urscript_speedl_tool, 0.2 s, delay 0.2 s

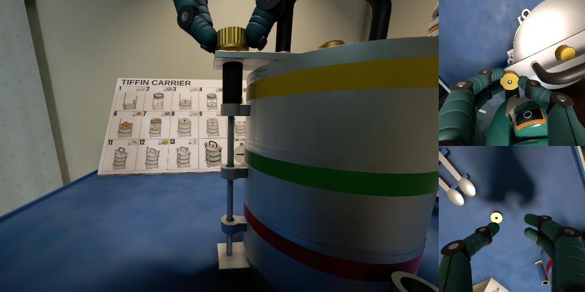R 301 52 216, 0 100 0, -46 -1 -89, 36, tips 0 -27 145, 12 26 147, -12 26 146. L 13 -68 142, 0 100 1, 90 1 -43, 18, tips 0 17 145, 12 -18 147, -12 -18 146. Base. Head 16 11. Camera 152, 0 18 98, 100 0 0

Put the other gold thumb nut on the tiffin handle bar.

speedl(in_tool([-0.019, -0.067, 0.034, -0.02, 0.02, -0.39]), a=5) # right
rq_move(182) # right
set_thumb([0.000, 0.000, 0.000]) # right
set_index([0.000, 0.000, 0.000]) # right
set_middle([0.000, 0.000, 0.000]) # right
speedl(in_tool([0.000, 0.000, 0.000, 0.00, 0.00, 0.00]), a=5) # left
rq_move(250) # left
set_thumb([0.000, 0.000, 0.000]) # left
set_index([0.000, 0.000, 0.000]) # left
set_middle([0.000, 0.000, 0.000]) # left
set_base([0.000, 0.000, 0.00])
set_head([0.00, 0.00])
